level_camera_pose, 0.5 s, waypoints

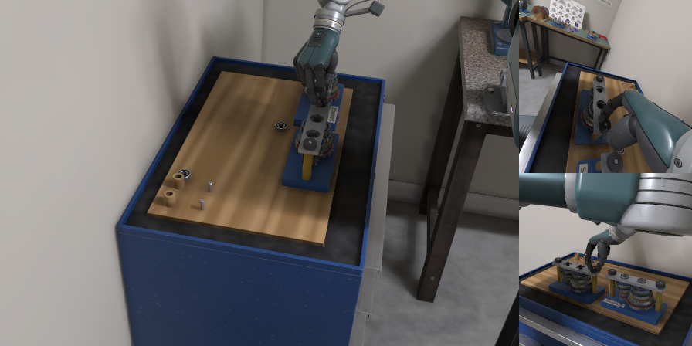R 160 707 1145, 15 97 -21, -58 -8 -81, 11, tips 3 34 122, 24 54 122, 13 67 125, -10 42 56, -22 42 51. Base. Camera 831, 2 62 78, 100 -3 0
R540677536515597479442492419011t500500500i500500500m500500500r500500500l500500500 B500500500

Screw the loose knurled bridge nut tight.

R539677536519597483461492408015t500498499i501502501m493503500r501500500l501499500 B500500501
